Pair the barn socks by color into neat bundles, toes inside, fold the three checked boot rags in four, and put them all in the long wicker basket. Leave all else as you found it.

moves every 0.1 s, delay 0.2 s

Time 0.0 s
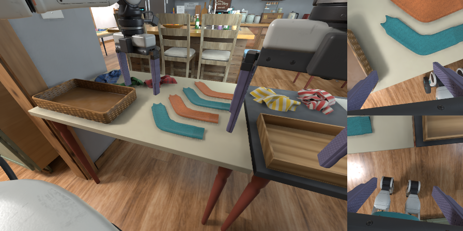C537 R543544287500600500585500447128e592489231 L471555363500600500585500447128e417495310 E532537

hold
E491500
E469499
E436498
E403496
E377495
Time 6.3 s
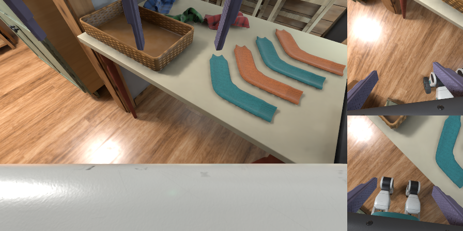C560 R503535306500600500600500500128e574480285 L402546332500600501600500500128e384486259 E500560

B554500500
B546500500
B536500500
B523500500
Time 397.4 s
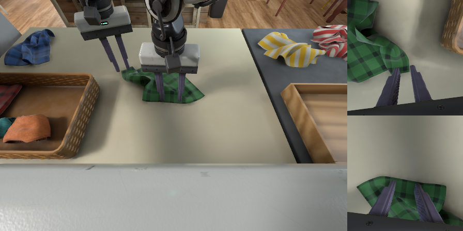C560 R498587316500600500400500505044e559484290 L455580347500600500406500466029e404514293 E500560

L525496512
L529497514500500500505
L530497514
L529498513500500500505
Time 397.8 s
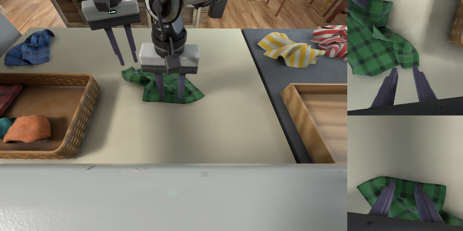C560 R498587316500600500400500505044e559484290 L464577351500600500406500466039e414514297 E500560

L524499511
L518500509
L510500505501500500500
hold
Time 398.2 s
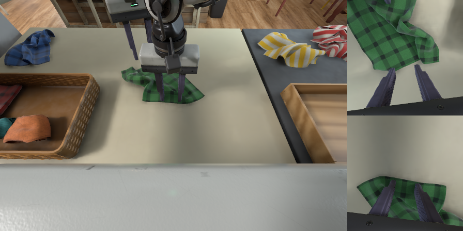C560 R498587316500600500400500505044e559484290 L476576356500600499406500466044e427514301 E500560

hold
hold
L495501498500500500505
L490503494500500500510e486498497
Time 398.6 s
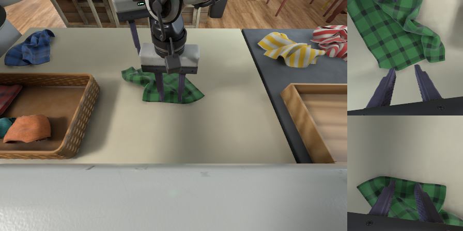C560 R498587316500600500400500505044e559484290 L477576357500600500406500466044e428514301 E500560

L486505491e480497495
L484506489500500500515
L483507489
L483508489500500500505
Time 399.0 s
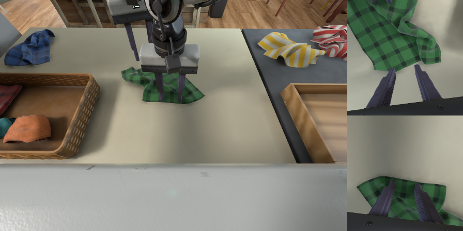C560 R498587316500600500400500505044e559484290 L473578354500600500406500466050e420514299 E500560

L485508490
L488509493
L494511496
L498513499
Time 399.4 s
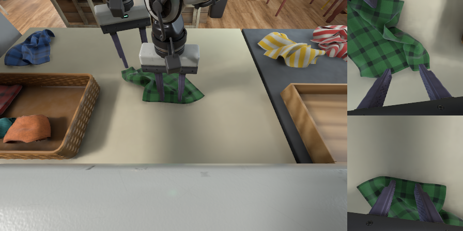C560 R498587316500600500400500505044e559484290 L466581349500600501406500466064e411515297 E500560

L500513500
L500511500
L500506500
L500502501500500500507
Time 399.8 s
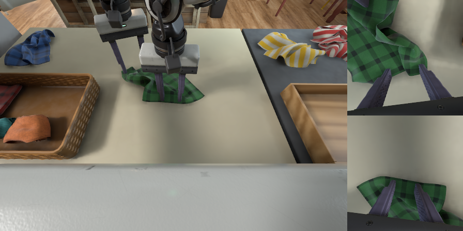C560 R498587316500600500400500505044e559484290 L465586349500600501406500466064e411518297 E500560

hold
hold
hold
hold
hold
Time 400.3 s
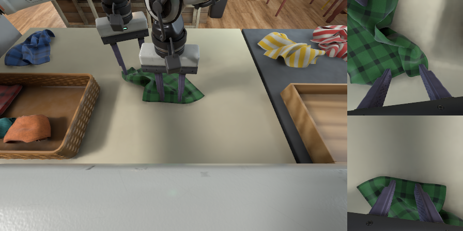C560 R498587316500600500400500505044e559484290 L465587349500600501406500466069e411518297 E500560

L500502500500500500508
hold
L500502500499500500508
hold
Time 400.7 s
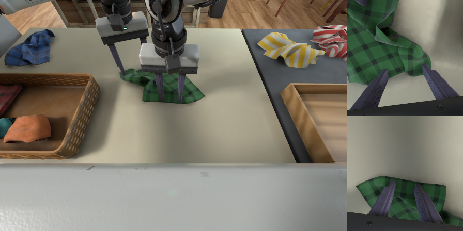C560 R498587316500600500400500505044e559484290 L465587349500600501406500466079e411518297 E500560

L500502500500500500508
hold
L500502500500500500508
hold
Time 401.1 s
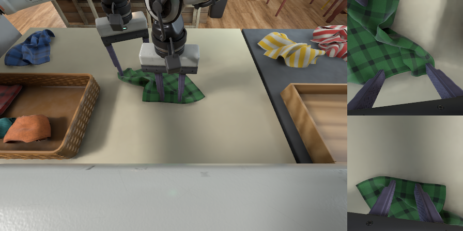C560 R498587316500600500400500505044e559484290 L465587349500600501406500466095e411518297 E500560

L500502501500500500508
hold
L500502500500500500508
hold
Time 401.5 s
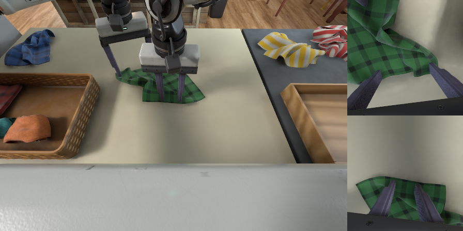C560 R498587316500600500400500505044e559484290 L465587349500600501406500466110e411518297 E500560

L499502500499500500507
hold
hold
hold
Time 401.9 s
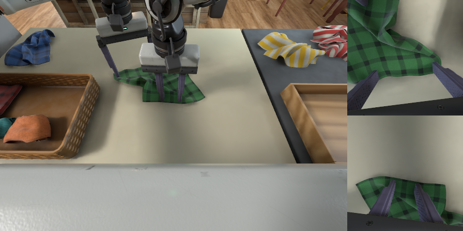C560 R498587316500600500400500505044e559484290 L465587349500600500406500466125e411518297 E500560

L500501500500500501490
L500496501500500501490
L500489501500500500490
L500482500500500500493e500490498
L500480500500500500485e501487498
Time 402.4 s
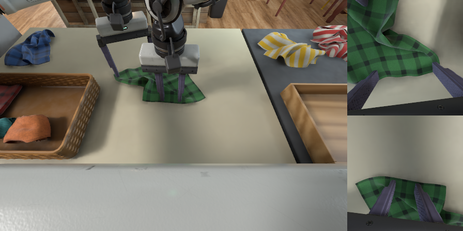C560 R498587316500600500400500505044e559484290 L465586349500600500406500466115e411517297 E500560

L501482500
L500485500
L500491500
hold
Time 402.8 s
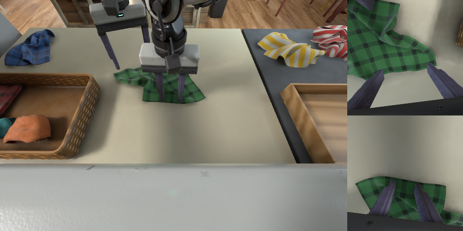C560 R498587316500600500400500505044e559484290 L465578349500600500406500466100e412513296 E500560

hold
L503503501500499500486
L506505502500498500472
L508507504
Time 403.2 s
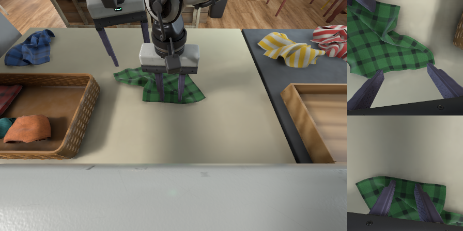C560 R498587316500600500400500505044e559484290 L466576349500600500406500465100e412513296 E500560

L510509504500498500460
L512510504500498500479
L511510504500498500484
L509510504500498500500
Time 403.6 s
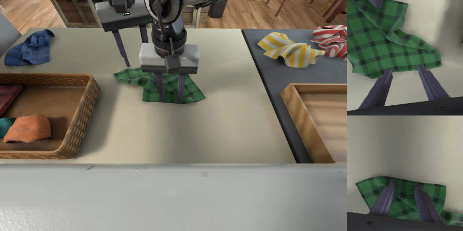C560 R498587316500600500400500505044e559484290 L470580350500600500407500462058e416515298 E500560

L506510503
L504510501
L501511501
L500510500
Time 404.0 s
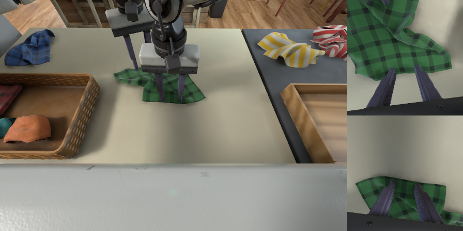C560 R498587316500600500400500505044e559484290 L473584351500600500408500461044e419517299 E500560

L500508500
hold
hold
R500502500500500500495 L499503501500499500495
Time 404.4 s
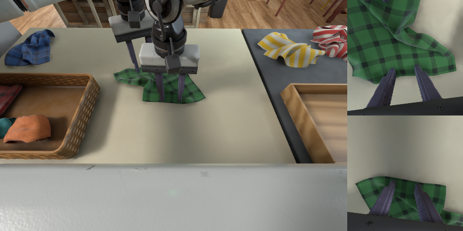C560 R498587316500600500400500505044e559484290 L473587352500600500408500461044e419518300 E500560

hold
L500502500
hold
hold
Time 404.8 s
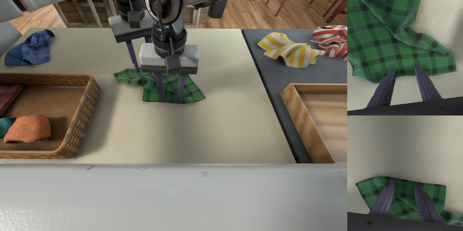C560 R498587316500600500400500505044e559484290 L473587352500600500408500460039e419518300 E500560

hold
R500502500499500500496 L500502500500500500495
hold
hold
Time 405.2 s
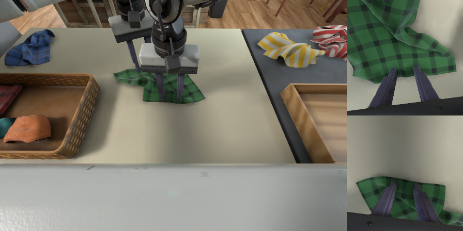C560 R498587316500600500400500505035e559484290 L473587352500600500408500460034e419518300 E500560

hold
R500502500500500500495 L499502500500501500496
hold
hold
hold
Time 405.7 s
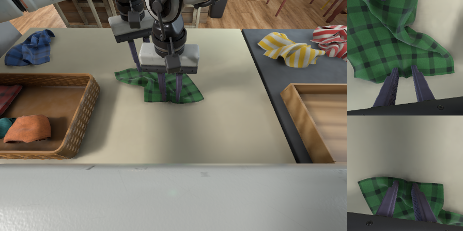C560 R498587316500600500400500506030e559484290 L473587352500600501408500460030e418518299 E500560

R500502499500500500495 L500502500499500501495
hold
L500502500500500500500
hold
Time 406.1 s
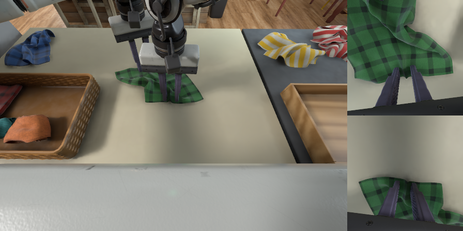C560 R498587316500600500400500506025e559484290 L473587352499600500408499460025e419518300 E500560

R500502500500500500496 L500502500500500500496
hold
hold
hold
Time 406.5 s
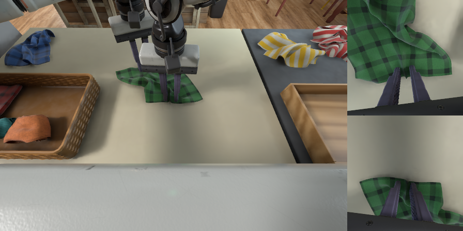C560 R498587316500600500400500506022e559484290 L473587352500600501408500460021e419518300 E500560

R500502500499500500495 L500502500500500500495
hold
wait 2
R500502499500499500496 L500502500499500500496
hold
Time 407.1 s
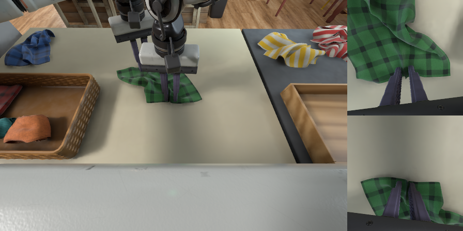C560 R498587316500600500400500506017e559484290 L473587352500600501408500460016e418518300 E500560

R500502500500500500500
hold
R500502500500500500494 L500502500500500500494
R500502499500500500494 L500502500500500500494
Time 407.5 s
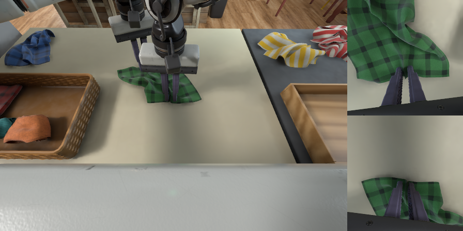C560 R498587316500600500400500506013e559484290 L473587352500600500408500460013e419518300 E500560

R501502499500500500495 L499502500500500500495
hold
hold
hold
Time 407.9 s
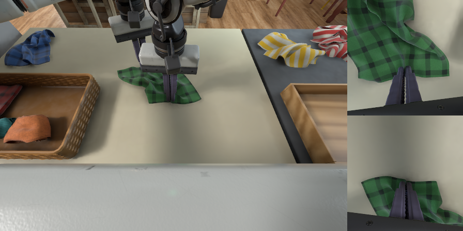C560 R498587316500600501400500506002e559484290 L473587352500600500408500460004e419518300 E500560

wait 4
R501499500 L500500500
R501494500 L500495500
R500488500 L500488500e502490499
R500483500 L500482500
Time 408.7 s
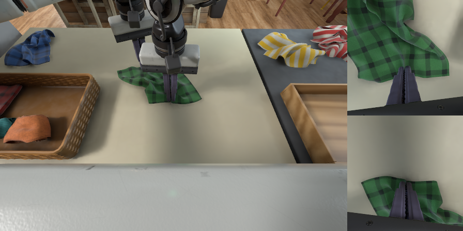C560 R498586316500600500400500506002e560484290 L473586352500600500408500460002e419518299 E500560

R500483500 L500482500
R500486500 L500485500
R500490500 L500491500
hold
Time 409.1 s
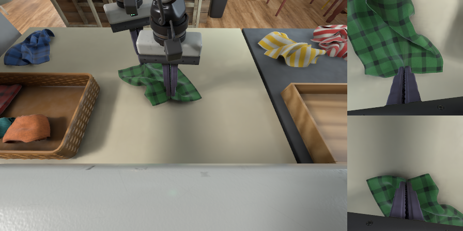C560 R498579316500600500400500506002e561481288 L473578352500600500408500460002e419513299 E500560

hold
L500500500
hold
R500500500500499500500 L500499500
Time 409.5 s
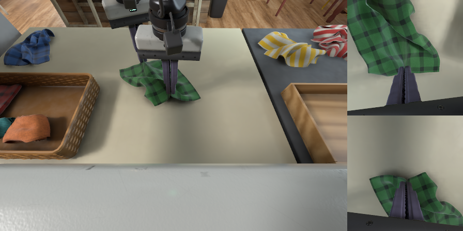C560 R498578316500600500400500506002e561481287 L473578352500600500408500460002e419513299 E500560

R501495500500495500500 L499495501501497500500
R503488500501490500500e504494496 L498488502501493500500
R504481501502487500500 L497481502502491500500
R505477501502487500500 L497477503502492500500
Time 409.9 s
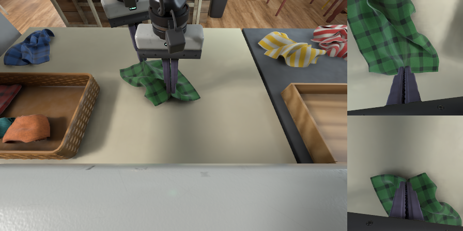C560 R499575316500600501400500498002e562480287 L472575352500600501410500456002e419512298 E500560

R506475502501487499500 L496475503502492500500
R506474502501487499500 L496475504501491500500
R506475502502487500500 L496476504501491500500
R507479502502487500500 L497478503502492500500
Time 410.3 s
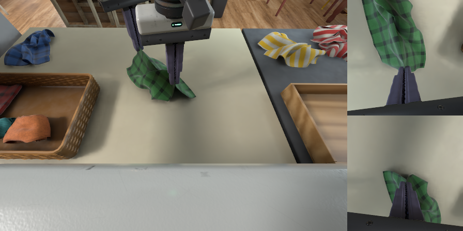C560 R501565317500600503402501478002e567477284 L471564353500600504417502444002e419507297 E500560

R508484505501485499500 L496483503502490500500e500489496
R508488508501483498500 L495488503502488499500e499490497
R509490512502483498500 L496490503502488499500
R509490514502483499500 L496491503502488499500
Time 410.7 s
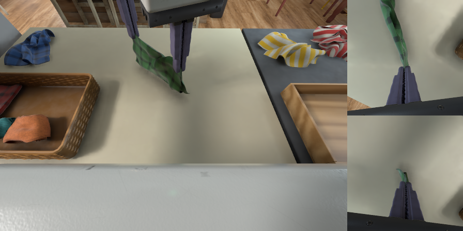C560 R505557319500600506410503456002e571476283 L469557355500600507426504433002e419503296 E500560

R510491516502483499500 L496491503502488499500
R510492517502483498500 L496491503502488499500
R510492518502483498500 L497492502502488499500
R510493519502483498500 L497493502501488499500
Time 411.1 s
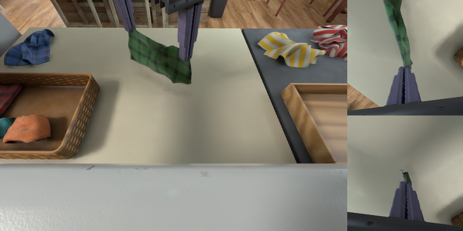C560 R509553326500600509424506435002e574479284 L467553356500600510440508420002e418501295 E500560

R510495519502483498500 L497495502501488499500
R508496518502483498500 L498496502502488499500
R507498518502484498500 L498497500502488499500
R506499519502485498500 L499499499502488498500
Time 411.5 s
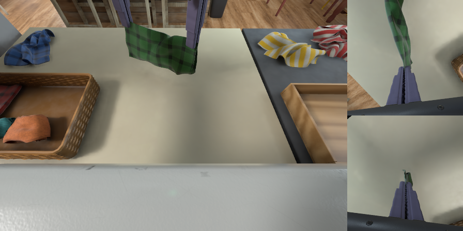C560 R513550334500599512444510418002e576481286 L466550357500599512456511411002e418500294 E500560

R506500521502485498500e497505504 L499500498501489498500e494496496
R506501521501485498500 L499500497501489498500
R505500521501486498500 L499500498501488498500
R505500521502486498500 L499500498501489498500
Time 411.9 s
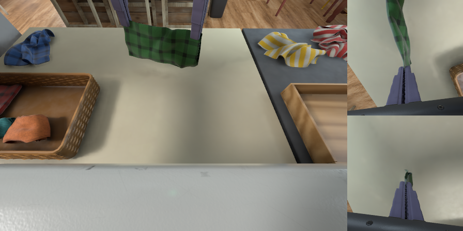C560 R516550343500599514465513407002e576484288 L466550356500599514472514405002e415498293 E500560

R504500520502485498500 L499500497501489498500
R504500518502485498500 L499500497501489499500
R503500515502486497500 L499500498501489499500
R503500511502487497500 L500500499501489498500
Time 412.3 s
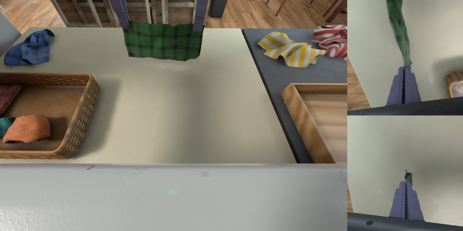C560 R518550351500599516486516402002e574488291 L465550355500599516489516402002e413498292 E500560

R501500506501491499500 L500500499501493499500
R500500502
hold
hold
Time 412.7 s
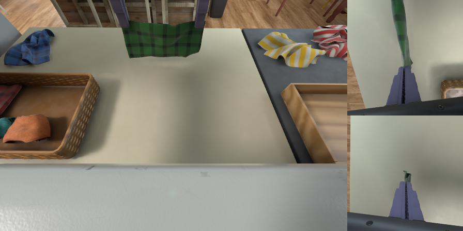C560 R518550354500598517500517402002e573489292 L465550354499598517500517402002e413498292 E500560

hold
hold
hold
hold
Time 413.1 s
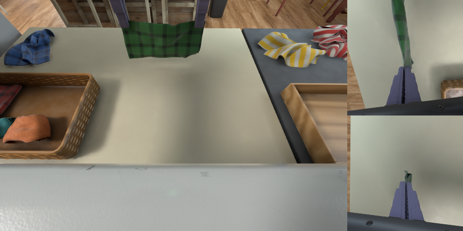C560 R518550354500598517500517402002e573489292 L465550354499599517500517401002e413498292 E500560

hold
hold
hold
hold
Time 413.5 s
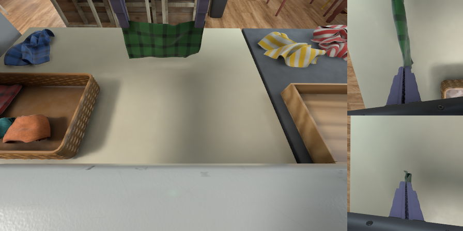C560 R518550354500598517499517402002e573489292 L465550354499599517500517401002e413498292 E500560

hold
R497499497500499506500 L503499497500500494500
R494499494499498512500 L506498494500501487500
R492498491499497514500 L508498491499502485500
R489498489499497515500 L510498488499503485500e478508492
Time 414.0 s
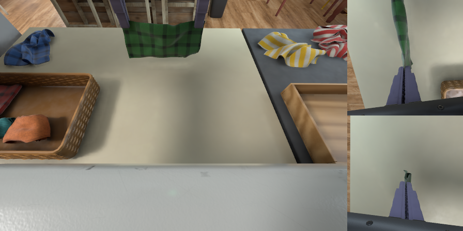C560 R517550354494598517499517402002e578490291 L466549354506598517501517402002e408500290 E500560

R488498487499498515500 L512498487499503485500
R488497487499498515500 L513496487499502485500
R488496487499497515500 L512497487498502486500
R489497488499497514500 L511498488498502486500
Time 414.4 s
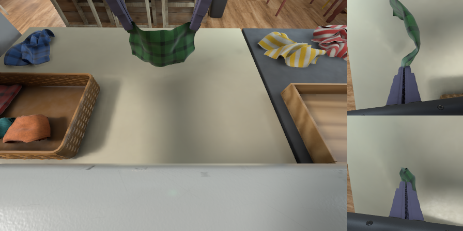C560 R513549349472595516499516401002e590494289 L471548349528595516500517401002e399504287 E500560

R490498490499498514500e521513495 L509498490499502485500
R493498493498498514500e519512495 L506498493499502486500
R497499496499498509500e512509497 L504499496499502491500
R499500499
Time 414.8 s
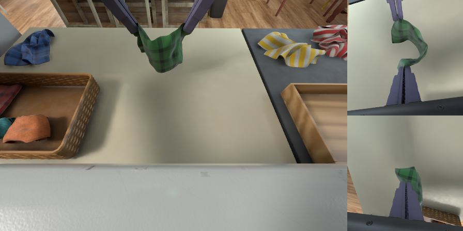C560 R508548344452587513499515401002e599499287 L475547344548587513501515401002e391511283 E500560

hold
hold
hold
hold
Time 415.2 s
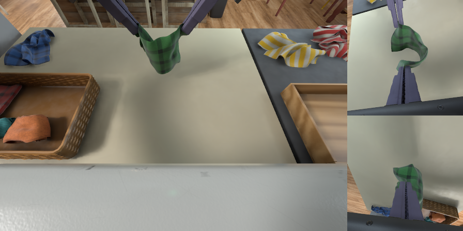C560 R508547343447584512500514401002e600500287 L476547343553584512500514401002e390512283 E500560

hold
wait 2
R504500503500501493500 L496500503500499507500
R508500506500502485500 L492500507501498515500
R512499510501503482500 L488499510501497518500
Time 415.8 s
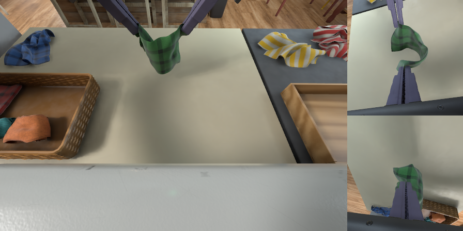C560 R508548344450586512500514401002e599499287 L475547344549586512500514401002e392511284 E500560

R514498512501503482500 L485499512501497518500
R515498513501502483500 L485498514501497517500e524478507
R514499514501502483500 L486499514501497517500e525480507
R513501516502503483500 L488500515502497517500
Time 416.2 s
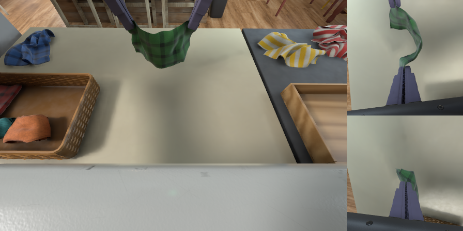C560 R514547349475596514500515401002e587492289 L469547349525596514500515401002e402502288 E500560

R510503515502503484500 L490503515503497516500
R506502510502502488500 L494502510502498512500
R502500503501501493500 L498500504501499507500
R500499500
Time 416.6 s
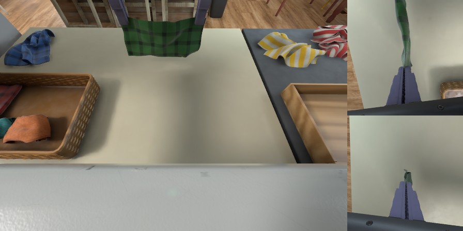C560 R518548354498599517500517401002e574489291 L465548354502598517500517401002e412497291 E500560

hold
hold
hold
hold
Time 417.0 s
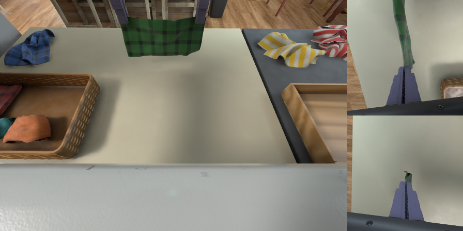C560 R518547354500598517500517402002e573488292 L465547355500598518500518402002e413497291 E500560

hold
hold
hold
hold
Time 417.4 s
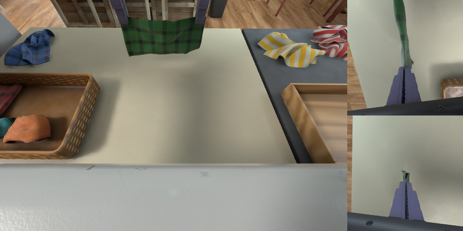C560 R518547354500598517500517402002e573488292 L465547355500598518500518402002e413497291 E500560

hold
R498508497 L502507496
R497505492 L503505492
R498458487 L502458487
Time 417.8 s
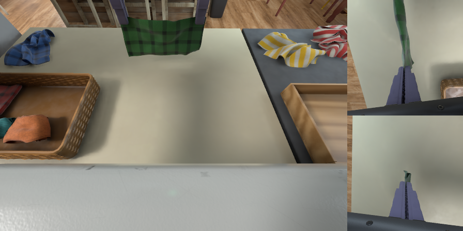C560 R518549354500598517500517402002e573489292 L466549354500598518500518402002e412497291 E500560

R499402482e480464478 L501403482500499500500e522458485
R500430484 L501430484
R500525498 L500525498
R500593514 L499593513e477537512
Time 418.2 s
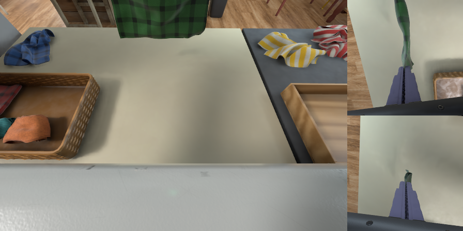C560 R517523348499598518500518402002e569479287 L466523348500598519500519402002e417487288 E500560

R499548508 L499548508e489517505
R500453493 L500453494e511480494
R500407486 L501407487e525463488
R500479499 L501480499e508492498
